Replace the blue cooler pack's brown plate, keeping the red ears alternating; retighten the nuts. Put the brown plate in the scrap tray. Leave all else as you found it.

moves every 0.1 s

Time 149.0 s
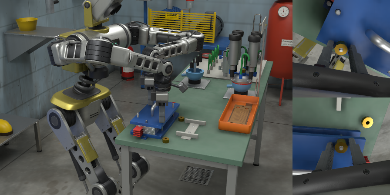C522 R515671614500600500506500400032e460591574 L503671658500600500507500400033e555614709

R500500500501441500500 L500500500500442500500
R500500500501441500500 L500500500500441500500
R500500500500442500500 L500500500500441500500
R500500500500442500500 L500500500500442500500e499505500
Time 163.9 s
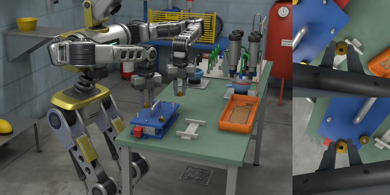C522 R498657616500600499588500548024e448591566 L534657647500600500597500525024e555599716

R480500519501452500500 L489500504500448500500e500497501
R484500515500462500500 L490500503500451500500e500495501
R490500510500475501500 L491500503500455501500e499497498
R495500505500486501500 L493500502500464501500e499497498
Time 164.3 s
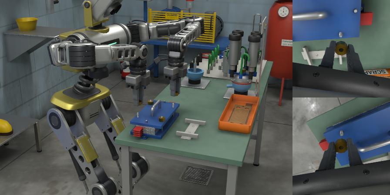C522 R491657622500600500547500588024e448592566 L529657649500600500555500584024e555597715

L495500501500477500500
L497500501500488500500
L499500500500495500500
L500500500
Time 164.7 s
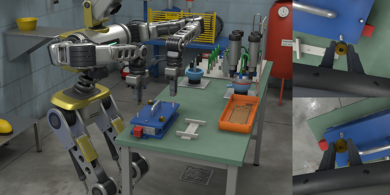C522 R490657623500600500543500590024e448592566 L528657649500600500534500594024e555597715

hold
hold
R500508501 L500509500
R500517501 L500517501
R500520501 L500520501
